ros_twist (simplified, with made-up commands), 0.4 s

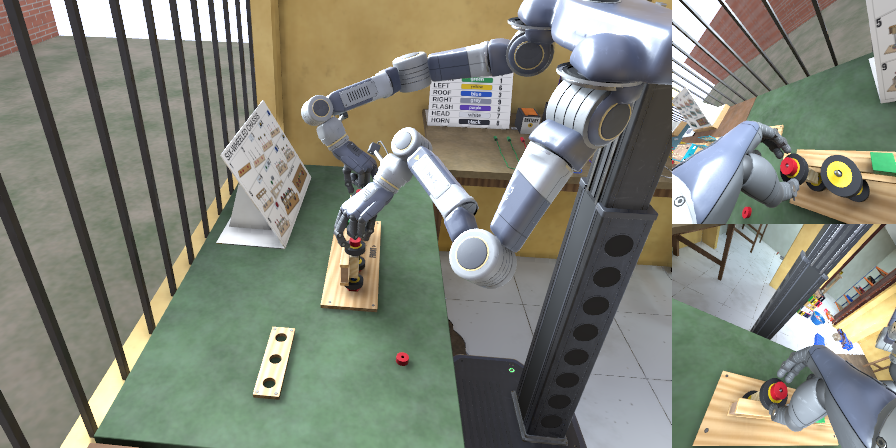R 466 -110 151, -3 0 -100, -95 30 3, 38, tips 15 20 124, 24 73 125, 6 73 125, -10 40 66, -21 39 59. L 465 118 151, 3 2 -100, -83 -56 -3, 38, tips 15 -20 124, 24 -73 125, 7 -73 125, -10 -40 66, -21 -39 59. Base. Camera 423 1048 776, 8 -84 -53, -99 -10 1

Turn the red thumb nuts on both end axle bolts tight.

right_twist: {linear: {x: -0.001, y: -0.001, z: 0.000}, angular: {x: 0.00, y: -0.01, z: -0.16}}
right_gripper: {position: 0.006}
right_thumb: {thumb_x: 0.002, thumb_y: 0.023, thumb_z: -0.003}
right_index: {index_x: -0.001, index_y: -0.016, index_z: -0.001}
right_middle: {middle_x: 0.000, middle_y: -0.017, middle_z: -0.001}
right_ring: {ring_x: 0.000, ring_y: 0.001, ring_z: -0.003}
right_little: {little_x: 0.000, little_y: -0.001, little_z: -0.003}
left_twist: {linear: {x: 0.001, y: 0.000, z: -0.002}, angular: {x: 0.00, y: 0.01, z: -0.16}}
left_gripper: {position: 0.006}
left_thumb: {thumb_x: 0.000, thumb_y: -0.014, thumb_z: 0.000}
left_index: {index_x: 0.000, index_y: 0.018, index_z: 0.000}
left_middle: {middle_x: 0.000, middle_y: 0.021, middle_z: 0.000}
left_ring: {ring_x: 0.000, ring_y: 0.000, ring_z: 0.000}
left_little: {little_x: 0.000, little_y: 0.000, little_z: 0.000}
cmd_vel: {linear: {x: 0.000, y: 0.000}, angular: {z: 0.000}}
